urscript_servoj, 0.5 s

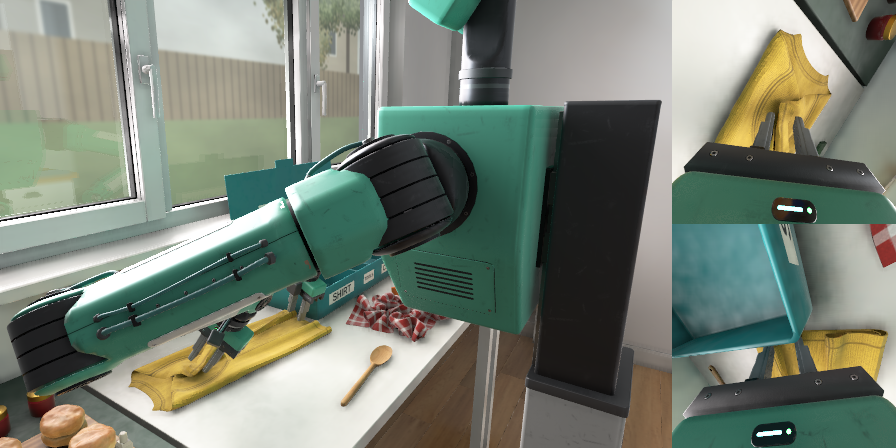R joints 78 36 -111 110 49 -69 6, 552 -150 30, 33 -5 -94, -93 14 -34, 30. L joints 61 40 -95 117 25 -86 12, 541 171 48, 54 17 -82, 78 25 57, 28. Torso joints 690. Base. Camera -158 708 543, 55 -80 -24, -83 -56 0
servoj([1.3608, 0.6281, -1.9306, 1.9113, 0.8510, -1.1983, 0.0980]) # right
rq_move(184) # right
servoj([1.0640, 0.6968, -1.6503, 2.0436, 0.4305, -1.5087, 0.2172]) # left
rq_move(189) # left
set_torso([0.690])
set_base([0.000, 0.000, 0.0000])

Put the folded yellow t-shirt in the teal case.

servoj([1.4117, 0.6600, -1.9053, 2.0122, 0.9100, -1.2571, 0.0846]) # right
servoj([1.1181, 0.7172, -1.6048, 2.1653, 0.5271, -1.6138, 0.2405]) # left
rq_move(182) # left
set_base([0.000, 0.000, -0.0002])
